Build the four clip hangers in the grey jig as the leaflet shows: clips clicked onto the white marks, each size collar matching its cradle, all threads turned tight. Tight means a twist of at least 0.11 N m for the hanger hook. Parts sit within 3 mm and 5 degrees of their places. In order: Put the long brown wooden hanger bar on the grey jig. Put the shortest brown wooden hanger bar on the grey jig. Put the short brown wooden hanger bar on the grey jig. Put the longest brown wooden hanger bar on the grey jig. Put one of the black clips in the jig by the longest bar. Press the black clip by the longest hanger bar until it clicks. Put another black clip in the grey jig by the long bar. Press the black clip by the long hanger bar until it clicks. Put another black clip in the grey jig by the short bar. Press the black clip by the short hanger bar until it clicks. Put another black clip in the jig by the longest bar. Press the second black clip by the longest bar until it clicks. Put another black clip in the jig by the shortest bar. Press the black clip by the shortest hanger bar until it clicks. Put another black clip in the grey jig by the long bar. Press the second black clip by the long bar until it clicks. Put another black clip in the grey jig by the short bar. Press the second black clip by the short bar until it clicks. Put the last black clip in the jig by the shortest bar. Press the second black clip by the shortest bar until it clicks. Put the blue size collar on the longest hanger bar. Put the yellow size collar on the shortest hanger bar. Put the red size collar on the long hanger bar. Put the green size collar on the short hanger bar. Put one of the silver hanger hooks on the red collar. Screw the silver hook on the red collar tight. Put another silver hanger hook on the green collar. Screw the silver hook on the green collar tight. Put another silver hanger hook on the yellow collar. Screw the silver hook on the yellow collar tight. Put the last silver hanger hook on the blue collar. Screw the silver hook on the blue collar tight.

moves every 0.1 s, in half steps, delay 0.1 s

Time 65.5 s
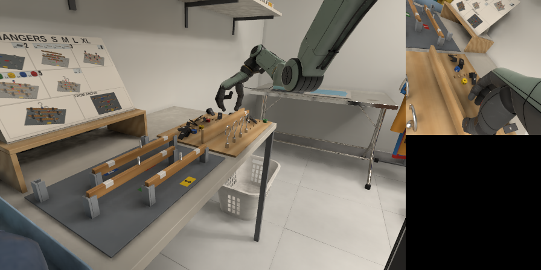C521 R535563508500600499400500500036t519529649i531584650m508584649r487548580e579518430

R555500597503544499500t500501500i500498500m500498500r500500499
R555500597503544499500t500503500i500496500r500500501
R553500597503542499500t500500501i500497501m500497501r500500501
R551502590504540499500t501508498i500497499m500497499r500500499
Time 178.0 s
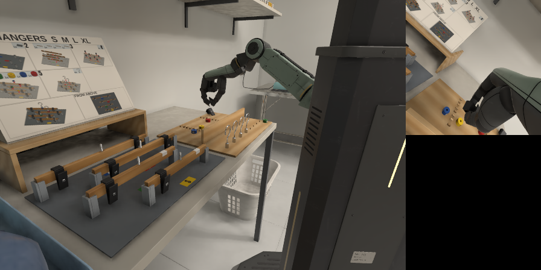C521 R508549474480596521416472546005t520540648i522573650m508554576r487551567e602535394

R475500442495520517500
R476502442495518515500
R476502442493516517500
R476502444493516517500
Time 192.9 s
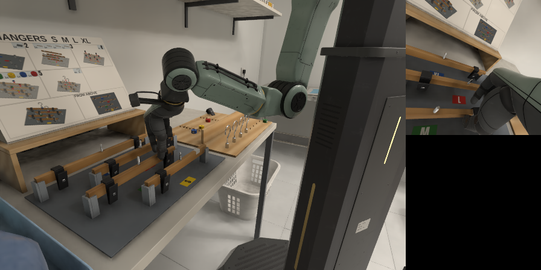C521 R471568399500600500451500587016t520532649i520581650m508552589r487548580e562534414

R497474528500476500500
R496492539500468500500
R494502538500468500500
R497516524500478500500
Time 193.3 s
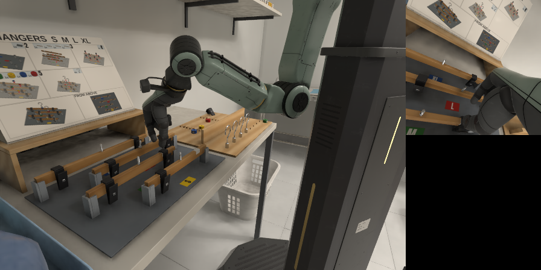C521 R470563405501600500436501576016t520532649i520581650m508552589r487548580e565535417

R499528508
R500530500
R500524500
R501526503502500501500
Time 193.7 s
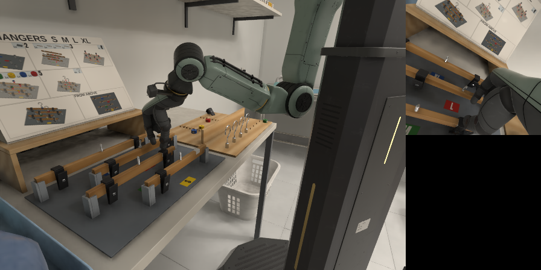C521 R469566407500600499430501572016t519532648i520581650m508552589r487548580e569535420

hold
Rt500499501
hold
R501520503t501497501i500502500
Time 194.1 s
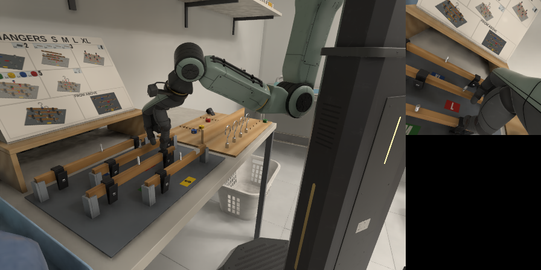C521 R469566407500600498430502572016t519532648i520581650m508552589r487548580e569535420

R501496503
R504470508504500499500t501496501
R510458541503490499500t499498500
R519464578501482498500t499500500
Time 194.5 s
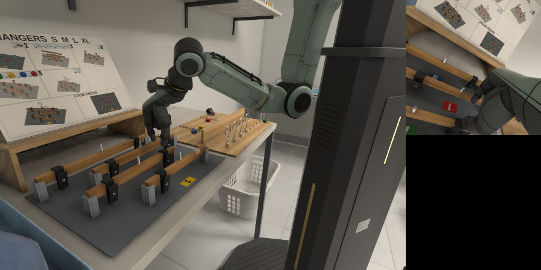C521 R470562409501600499429501571020t520529649i520583650m508552590r487548580e569536420

R525482594501478496500
R524496596501478496500
R521502593499478496500
R521502586499478496500
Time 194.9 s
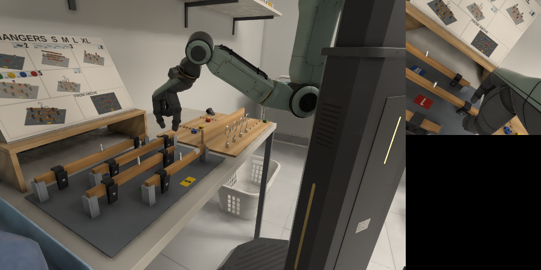C521 R475559429505600499419504558020t519529649i520583650m508552590r487548580e577536424

R521502584501480496500
R523502585501482496500
R521502586499480496500
R519502586499480496500
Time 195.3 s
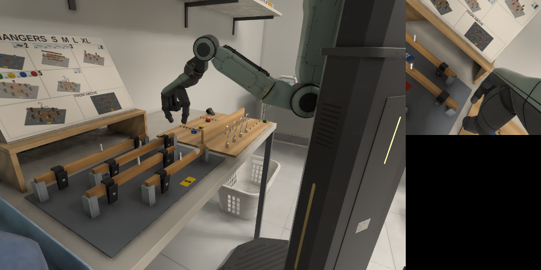C521 R480560448508600499411508544020t519529649i520583650m508552590r487548580e581536423

R521502586501480496500
R522502589499480496500
R523502591500478494500
R523502598500476494500
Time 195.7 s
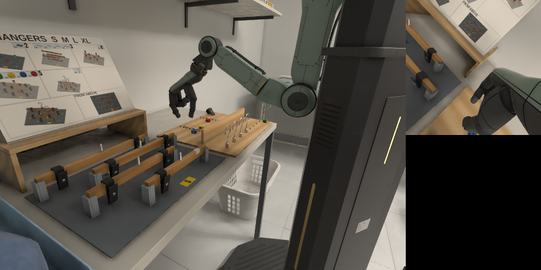C521 R485560467511599499405511529020t519529649i520583650m508552590r487548580e577536425

R525504605498476493500
R527502612496476492500
R529502619496472492500
R530502623496472492500
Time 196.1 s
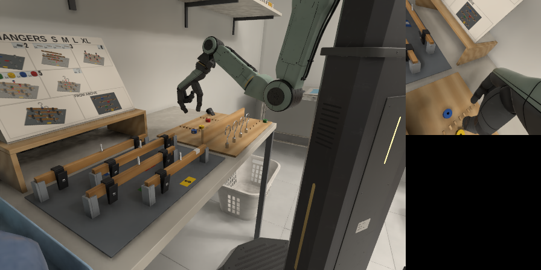C521 R491561491516599499402516509019t519529649i520583650m508552590r487548580e568535435

R530502623496472492500
R528502622496472492500
R529502620496472492500
R527502614496474492500
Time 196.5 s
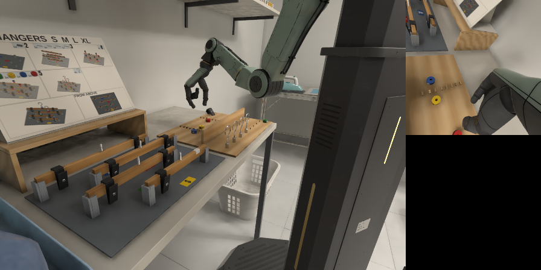C521 R498561518521598499403521487019t519529649i520583650m508552590r487548580e558529456

R524500602495476494500
R523500593497478495500
R520500582497482495500
R517500571497484495500
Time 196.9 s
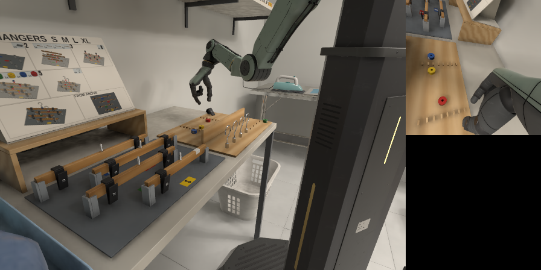C521 R504562541526597499408524468020t519529649i520583650m508552590r487548580e553517477

R516502568499484497500
R515506564499486497500
R513516550499488497500
R509524537499490497500
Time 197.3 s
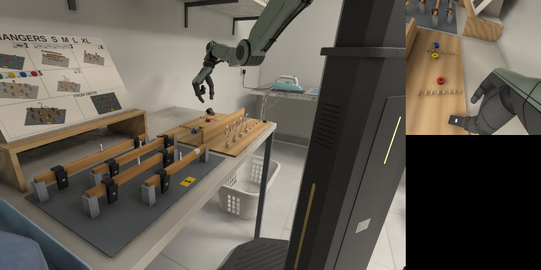C521 R508563555528596499413525457020t519529649i520583650m508552590r487548580e550504493

R504516520
R500504506
R500500500
hold
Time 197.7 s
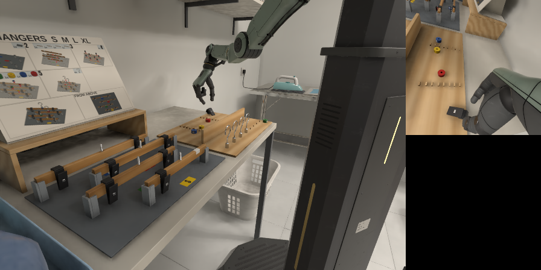C521 R509566559529596499415526454019t519529649i520583650m508552590r487548580e548496499

R500504500
R504522499502500501500
R509540499
R511546497
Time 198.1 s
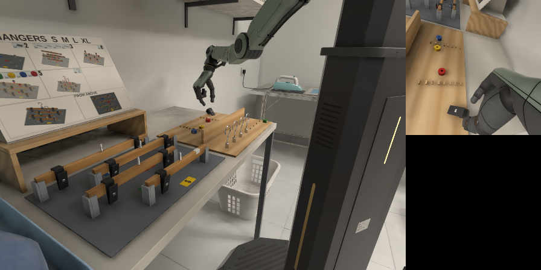C521 R510569559529596500415526455019t519529649i520583650m508552590r487548580e549497498

R509540499502500501500
R506534500
R506528500
R504516501
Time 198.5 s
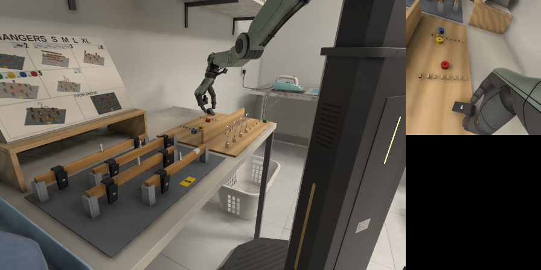C521 R511578559529596501415526455019t519529649i520583650m508552590r487548580e549497498

hold
hold
hold
Rt500503500i500496500
Rt500507500i500493500
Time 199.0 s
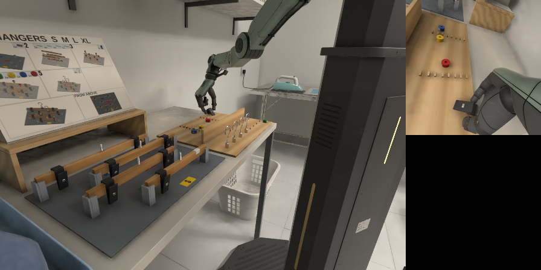C521 R512579559529596501415526455019t519529649i520583650m508552590r487548580e549497499

Ri500493500
Rt500506500i501493500
Rt500505500i501493500
Rt500505500i501493500
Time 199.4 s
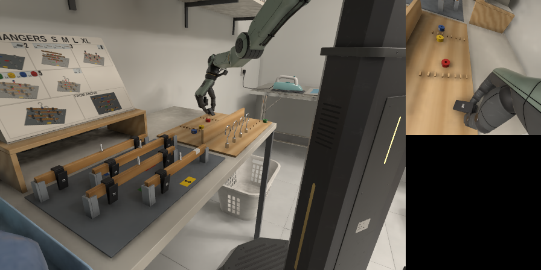C521 R512579559529596501415526455008t519536649i521574651m508552590r487548580e549497499

Rt500504499i500495499
Rt501509497i501491497m500500497r500500498
Rt501514496i502487495m500499496r500500496
Rt501514496i502487495
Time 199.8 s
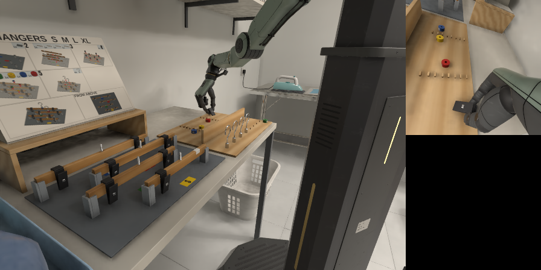C521 R512579559529596501415526455006t519537649i521572651m508552588r487548578e549497499

R500496500m500500496r500500496
R498484499t502514496m500500496r500500497
R498470499t502513496m500500496r500500497
R500452500m500500496r500501497
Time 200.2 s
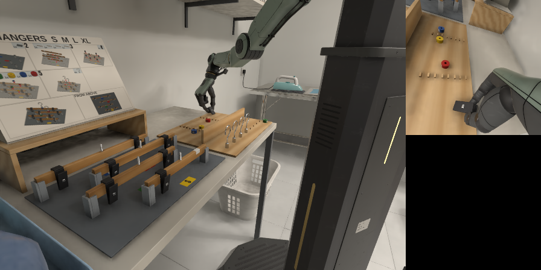C521 R512577559529596501415526455005t519538649i521572650m508552583r487548574e550498498

R500444500
R501464498m500500496r500501497
R500488500
R500500500m500501497r500501497
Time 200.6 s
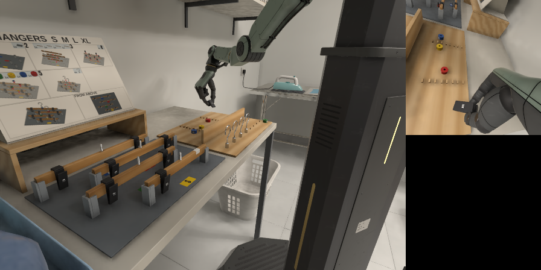C521 R512568559529596502415526455005t519538648i521572650m508552579r487549571e550500496

hold
R499498497499502502500
R492490485501510504500m500501499r500502499
R486482472505518506500
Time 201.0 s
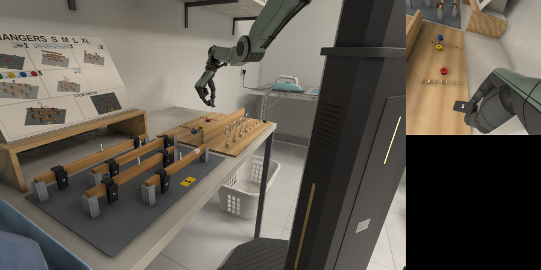C521 R511568558528596501414525456005t519538648i521572650m508553576r487550568e550500496

R482478465506522506500
R479476462506524508500
R476472457506528508500
R473470452506532508500
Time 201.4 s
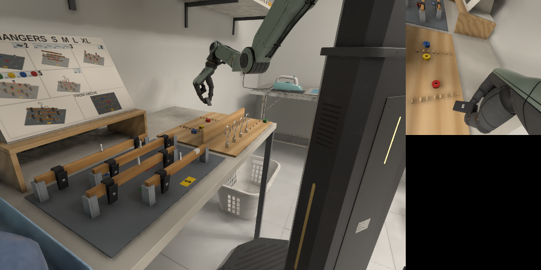C521 R507562550523597501406522473006t519538648i521572650m508554576r487552567e553511486

R472468449505532510500
R470466442505534512500
R467462433505538512500
R465458426504540514500
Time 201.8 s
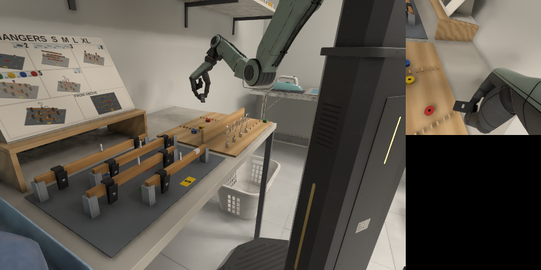C521 R500555538515599501401515499006t519538648i521572650m508554576r487552567e556521472

R463456413504540514500
R462458396502536513500
R464464383500526513500
R469470379501514511500
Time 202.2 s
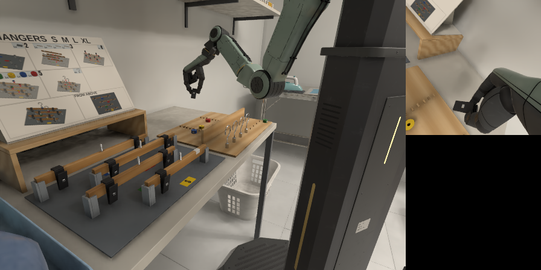C521 R491546518505600501404505527006t519538648i521572650m508554576r487552567e559529455

R477478375499502508500t503513496i502488496
R483486375498492506500
R488494374499482504500
R491498371499474502500
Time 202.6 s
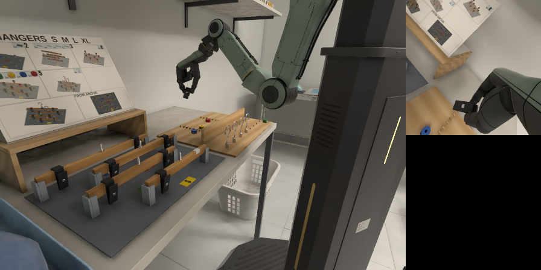C521 R486541491500600502404499526006t520538648i521572650m508554576r487552567e565534439

R493500372498470499500
R493500372498470499500
R497502371503470503500
R503506371506468508500
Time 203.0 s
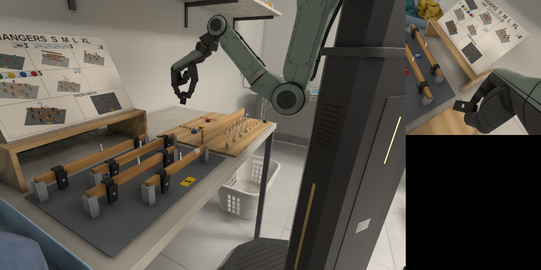C521 R484541463499600503400499505006t520538648i521572650m508554576r487552567e572536428

R513510380511466512500
R521514395519468514500
R523518407522470516500
R522518423522474516500
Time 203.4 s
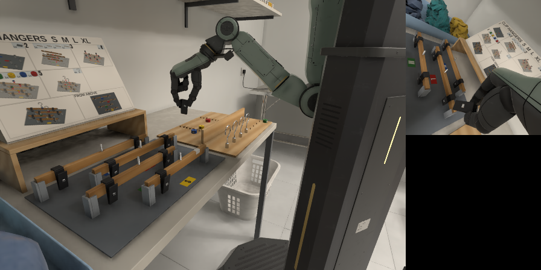C521 R487543438489598514402491481006t520538648i521572650m508554576r487552567e588535420

R523518440522478516500
R523518447522480516500
R525518449523480514500
R523516453522482511500
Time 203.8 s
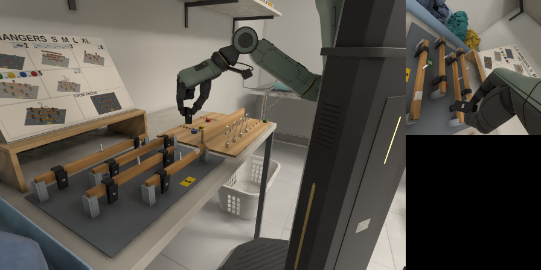C521 R491547425475592529408487464006t520538648i521572650m508554576r487552567e608532423

R521516461520484510500
R520516464520486510500
R520516464520488509500
R520516464520488509500
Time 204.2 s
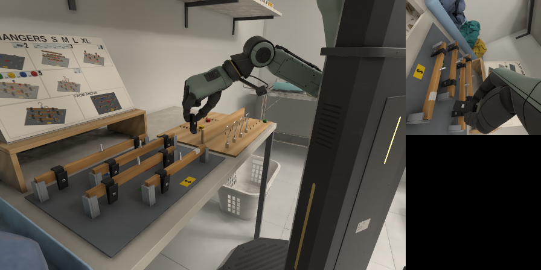C521 R495550417464584540414487451006t520538648i521572650m508554576r487552567e619527434

R519516466520486509500
R519520466521488507500
R517522466521490507500
R517524466521490507500
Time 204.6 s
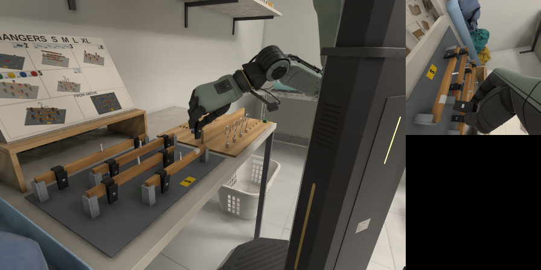C521 R499553410455574550419491442006t520538648i521572650m508554576r487552567e617525449

R519524468519490506500
R514536475515492505500
R509550484510494503500
R504540493
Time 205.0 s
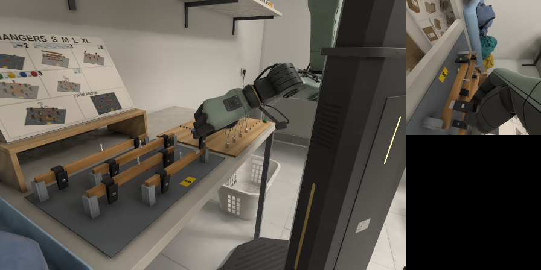C521 R502560404449565556424495436006t520538648i521572650m508554576r487552567e609525458

R503516499503500499500
hold
hold
R496506501502500501500
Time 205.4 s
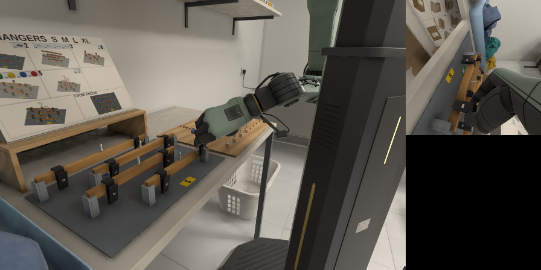C521 R502564403448564557424496435006t520538648i521572650m508554576r487552567e608525459

R491512501504498501500
R491514503
R493514502502500501500
R497514501502500501500
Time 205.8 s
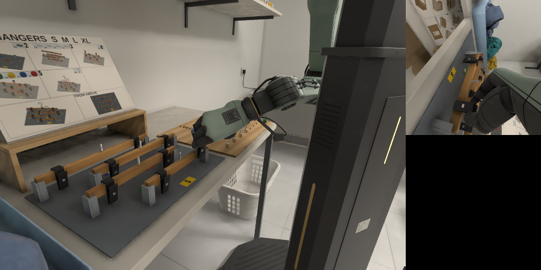C521 R501566404448563558424497435006t520538648i521572650m508554576r487552567e608525458

R498512499
hold
hold
hold
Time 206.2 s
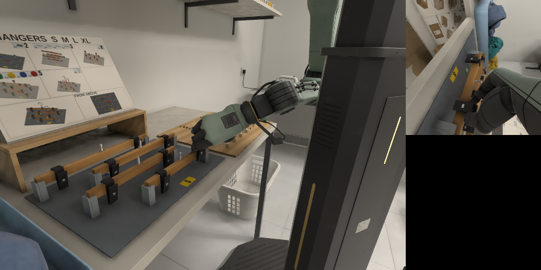C521 R500568404448562558424497435006t520538648i521571650m508554576r487552567e608526457

R502502501t501506499i501494499
R502504501501500503500t500499500i500499500
Ri500501500
hold
R500502500t500500499i500501500
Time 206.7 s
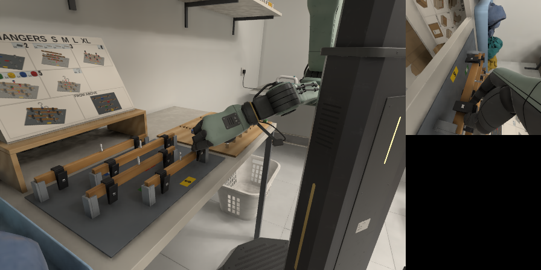C521 R501568404447561559424497435008t520536649i521572650m508554576r487552567e607526458

Rt500499500i500502500
Rt500496500i499505500
Ri499506500
Rt500498500i499506500
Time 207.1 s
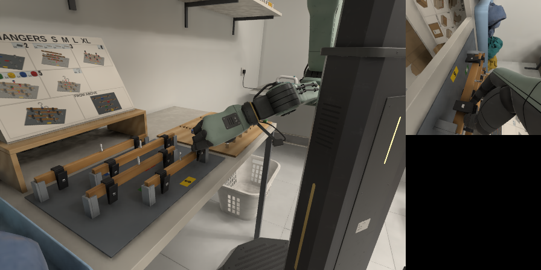C521 R501568404447561559424497435011t520534648i521574650m508554576r487552567e607526458

Rt501501500i500501500
Ri500499500
R500490500t500498500i500503500m500499505r500498505
R500468500t500497500r500497508
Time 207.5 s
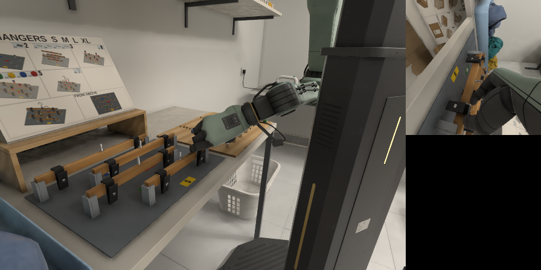C521 R501568404447561559424497435014t520533648i520578650m508554576r487552567e607526458

R500456500497500497500i499504500m500499509r500497508
R496460501489500488500t500498500m500500506r500499506
R490472499483500482500m500501505r500499505
R488486498479500481500m500500503
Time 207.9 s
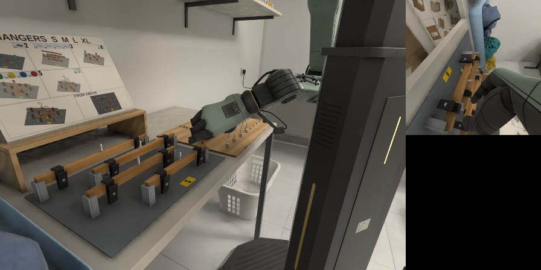C521 R501561404449566556424498435018t520530648i520583650m508552584r487549576e609526456

R486494498476500478500m500500503r500500502
R485496500474502477500
R485496500474502477500m499500502
R486498498474500477500
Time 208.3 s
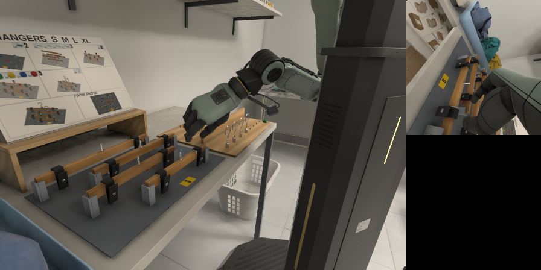C521 R498559403462582543424498435019t520530648i520583650m508553588r487548580e613528444

R486498498474500477500
R485498500474500477500m500500501
R485498500474500477500
R485498500474500477500
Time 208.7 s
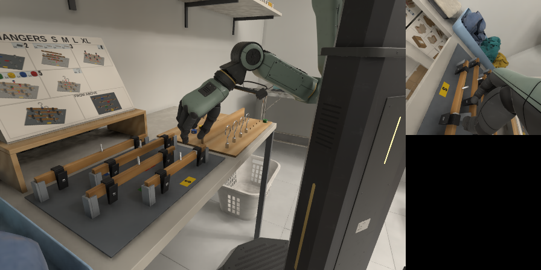C521 R496560402477594525424499435019t520530648i520583650m508552589r487548580e608531432

R485500500474500475500
R485502500476500476500
R487508500479500481500
R494522500487500488500
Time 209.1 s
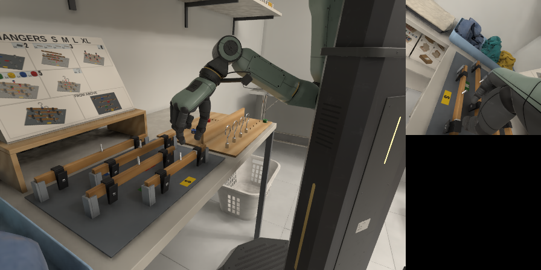C521 R493560401494600506424500435019t520530648i520583650m508552589r487548580e596534425

R498532499
R500532500
R500530500
R500526500
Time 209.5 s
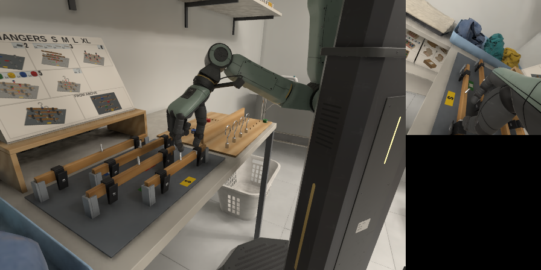C521 R493566401500600500424500435019t520530648i520583650m508552589r487548580e594535424

R502528501
hold
R500528500t499500501
R500528500497500501500
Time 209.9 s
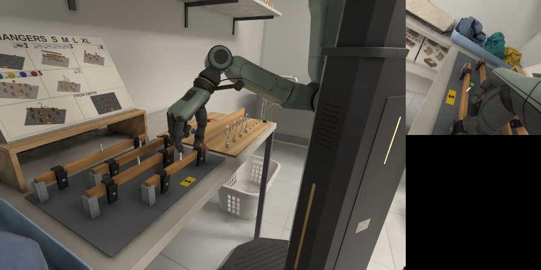C521 R493567401500600501424501435019t520530648i520583650m508552589r487548580e594535424

Rt499500502
R500520500
R500502500497500503500
R500480500
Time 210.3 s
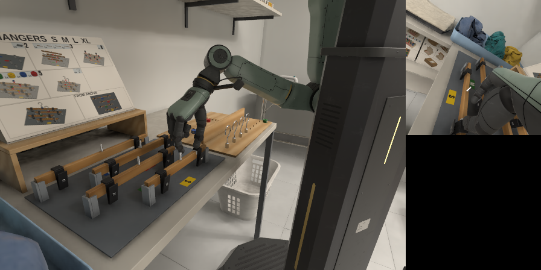C521 R493566401501600502424502435018t519531649i520583650m508552589r487548580e593535424

R500454500t500499500
R502440501
R502444501
R500462500
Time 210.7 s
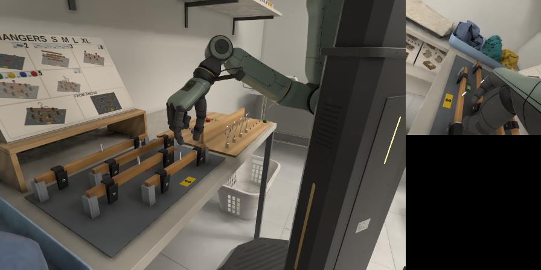C521 R493558401500600500424500436019t519530649i520583650m508552589r487548580e592535424

R498482499
hold
hold
hold
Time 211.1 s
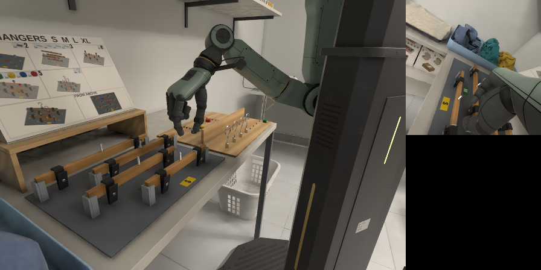C521 R493553401500600500424500436019t519530649i520583650m508552589r487548580e589535424

R513512504500486500500
R527522509500472500500
R534528511500466500500
R534530511500466500500
